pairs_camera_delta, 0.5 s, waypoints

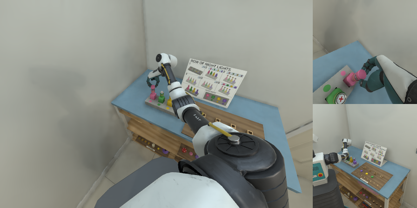R -23 -141 797, -1 66 76, -97 -17 14, 23, tips 15 29 124, 24 70 125, 6 64 124, -10 43 56, -22 42 51. Base. Head -32 49. Camera 680, 0 -65 -76

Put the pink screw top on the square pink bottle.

position x=+0 y=+10 z=+12 rotation rx=+0.1 ry=+0.0 rz=+0.0 grip=-15 thumb thumb_x=+3 thumb_y=+17 thumb_z=-5 index index_x=-2 index_y=-14 index_z=-4 middle middle_x=+0 middle_y=-4 middle_z=-1 ring ring_x=+0 ring_y=+0 ring_z=+0 little little_x=+0 little_y=+0 little_z=+0 | base forward=+0 left=+0 turn_left=+0.0
